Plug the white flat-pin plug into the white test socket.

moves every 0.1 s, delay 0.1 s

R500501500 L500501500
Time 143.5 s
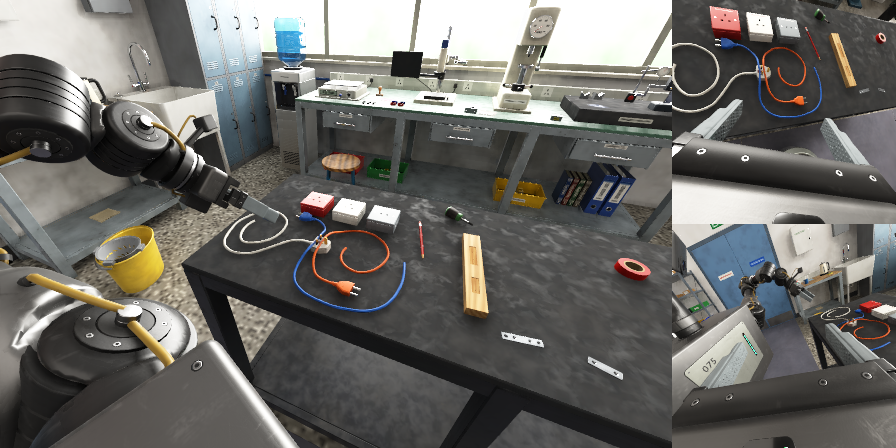C535 R563539270411507545546513588110e637588204 L462570361555573539570484431110e370524302 E544536

B500500503
B500500511
B500500523
L499501500 B500500535
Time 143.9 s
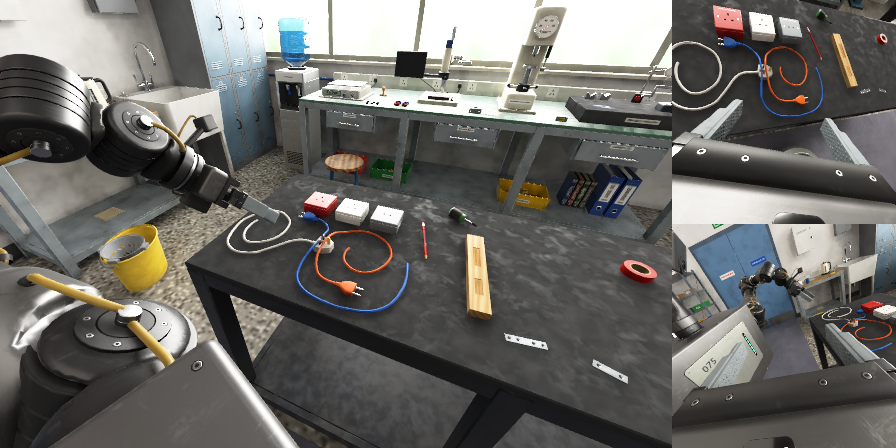C535 R563539270411507545546513588110e637588203 L462570361555573539570484431110e370524303 E544536

L498501500 B500500545
B500500555
R499501500 B500500564
L499501499 B500500570
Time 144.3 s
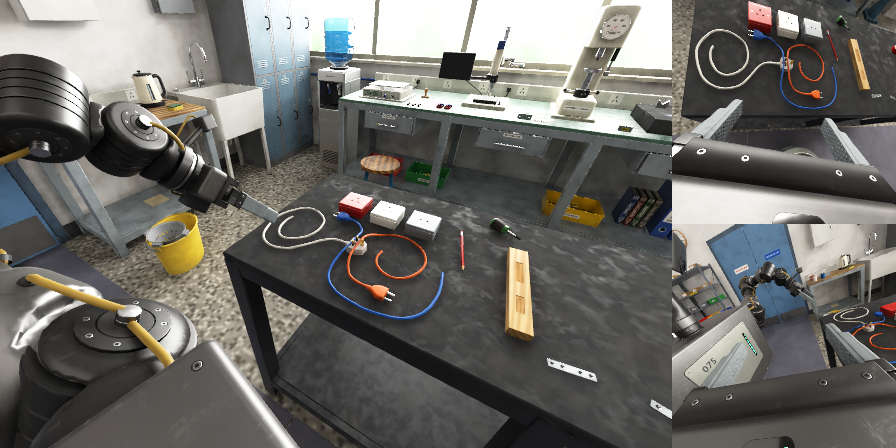C535 R563539270411507545546513588110e637588201 L462570361555573539570484431110e372524305 E544536

R499501501 B500500576
B500500578
L499501500e501496497 B500500580
B500500580
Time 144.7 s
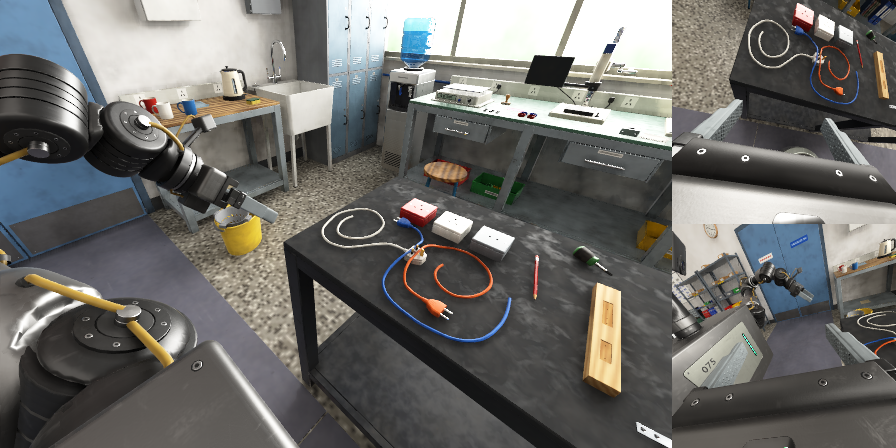C535 R563539271411507545546513588110e637588200 L462570361555573539570484430110e372524305 E544536

B500500579
B500500576
L500501500 B500500571
B500500563
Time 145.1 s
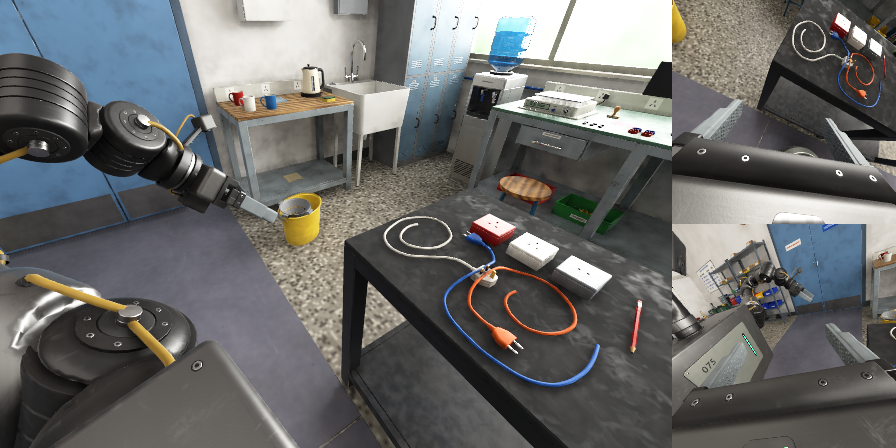C535 R563539271411507545545513588110e637588201 L462570361555573539570484430110e372523304 E544536

B500500556
R501501499 B500500547
L501501500 B500500537
R501501499 L502501500 B500500526
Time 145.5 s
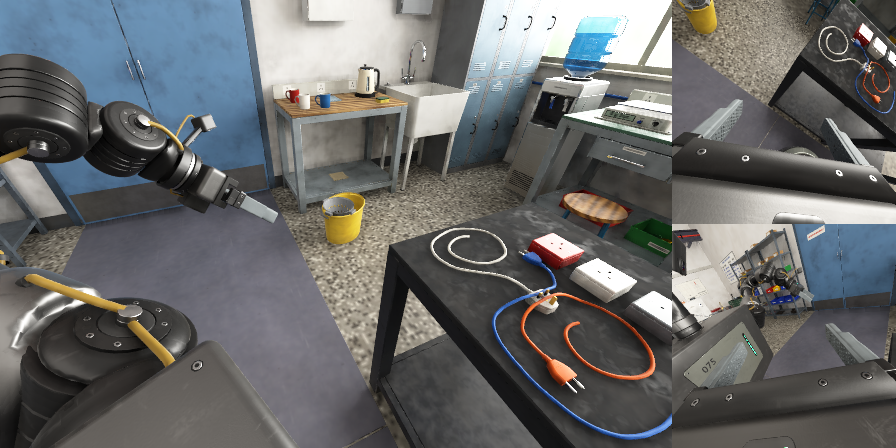C535 R563539271411507545545513588110e637588202 L462570361555573539570484430110e371524303 E544536

B500500514
R501501499 L502501500e500503504 B504500504
B515500499
B530500499
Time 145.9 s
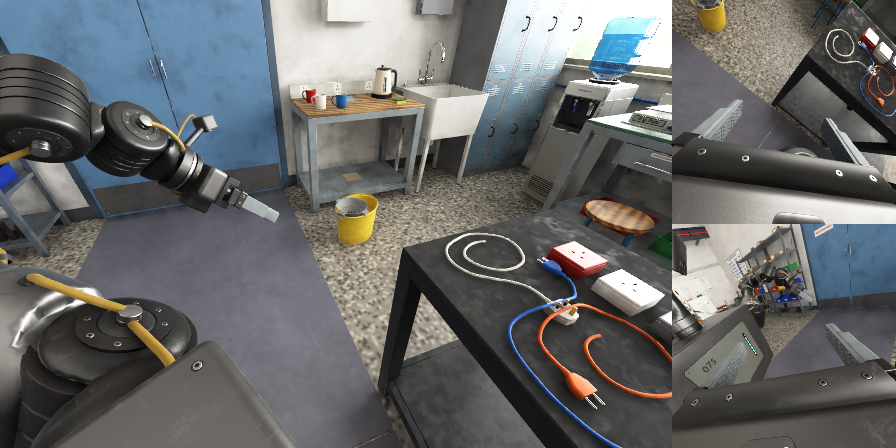C535 R563539270411507545546512588110e638588204 L463570361556573540570484430110e370524302 E544536

B544500499
B554500499
B557500499
B555500500
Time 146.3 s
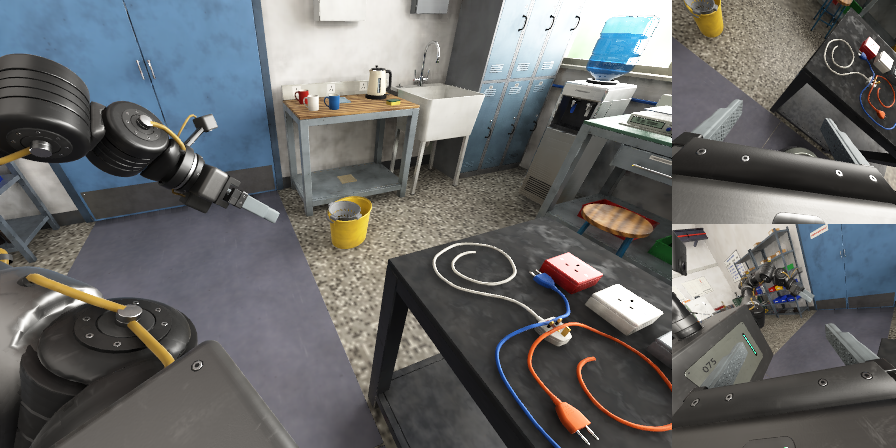C535 R563539270411507545546513588110e635587202 L462570361555573539570484431110e367524300 E544536

B549500500
B537500500
B522500500
hold
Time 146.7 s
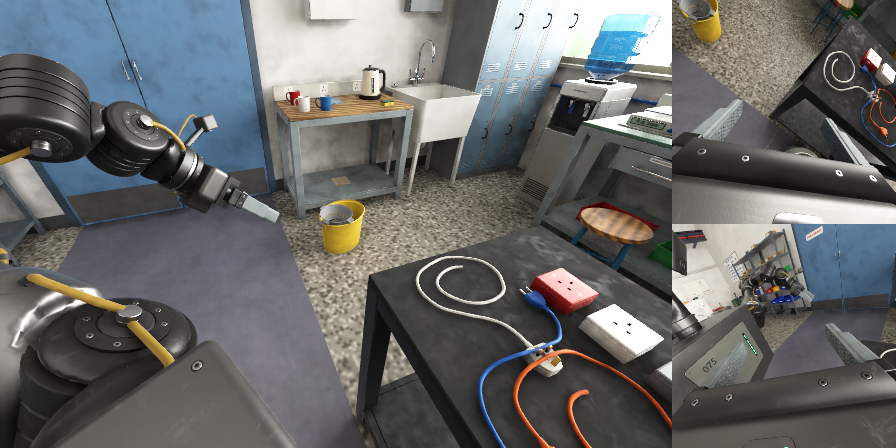C536 R563539270411507545545513588110e636587202 L462570361555574539570484431110e368524300 E544536

hold
hold
hold
hold
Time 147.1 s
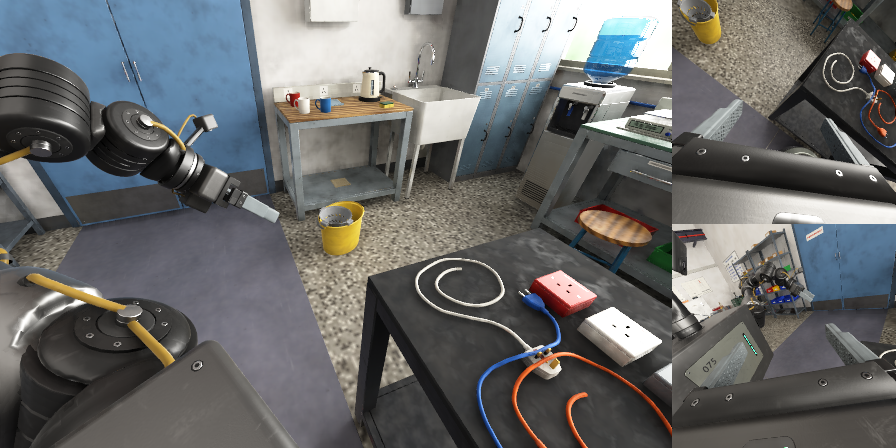C535 R563539270411507545546512588110e638588205 L463570361555573540570484430110e370524303 E544536

hold
hold
hold
hold
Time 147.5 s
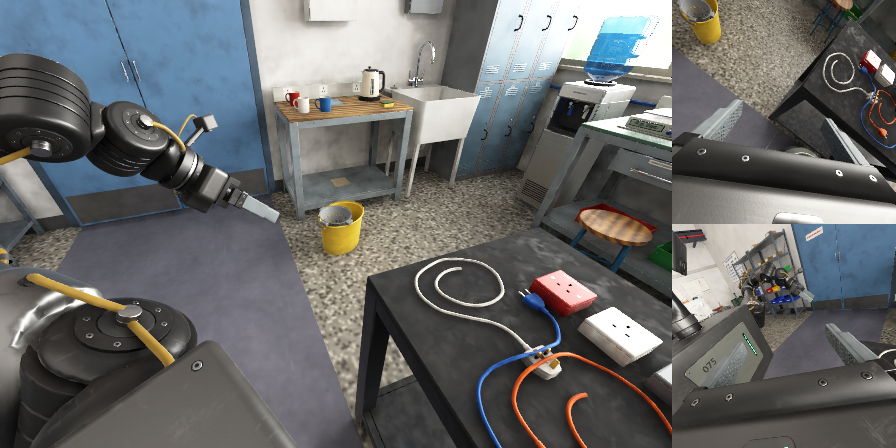C535 R563539270411507545546513588110e638588204 L463570361555573539570484430110e370524302 E544536

hold
E499500
E485501
E458503
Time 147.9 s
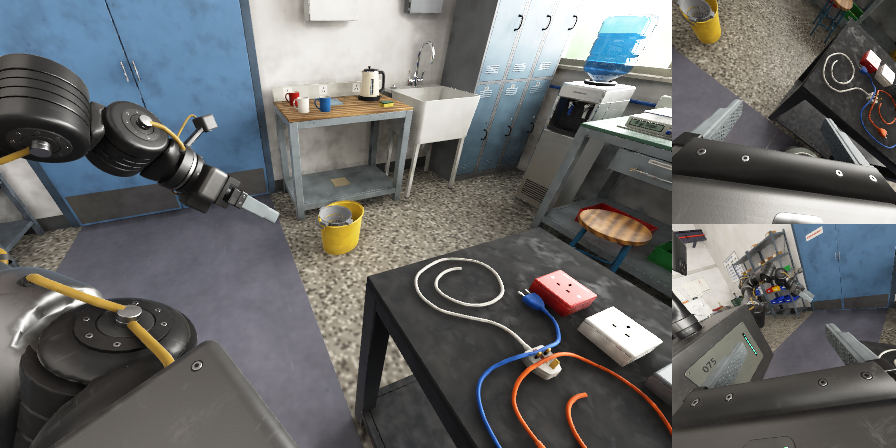C535 R563539271411507545545513588110e638588205 L462570361555573540570484431110e370524302 E544536

E424506
E392509
E369511
E360512
